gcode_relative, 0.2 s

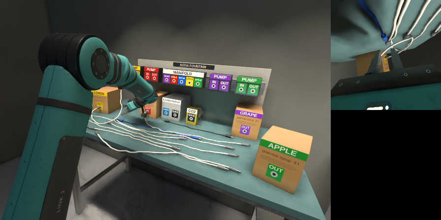R 869 223 847, 12 77 -63, -99 15 0, 26. Base. Camera 8 -289 1198, 91 27 -31, 30 -95 6

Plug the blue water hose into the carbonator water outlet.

G91 G1 X0.0 Y4.2 Z-6.5 A0.0 B0.0 C0.5 S20.3
